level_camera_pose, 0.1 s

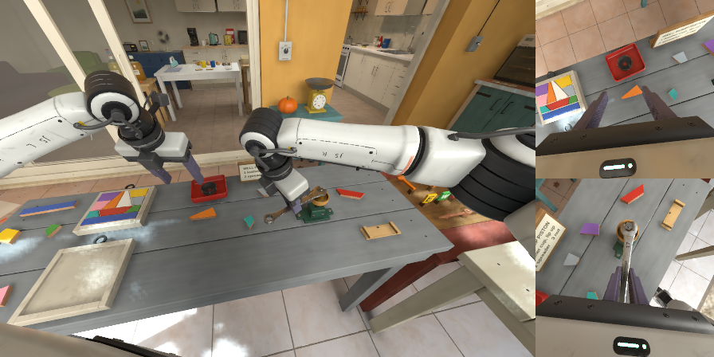R 69 377 314, 30 93 20, 53 1 -85, 17. L -237 333 373, -1 94 34, 100 1 -1, 80. Base. Head 13 42. Camera 503, 0 66 75, 100 0 0
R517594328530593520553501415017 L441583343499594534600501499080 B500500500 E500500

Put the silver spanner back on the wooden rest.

R514595331529594519546503411000 L440584344500594534600501499080
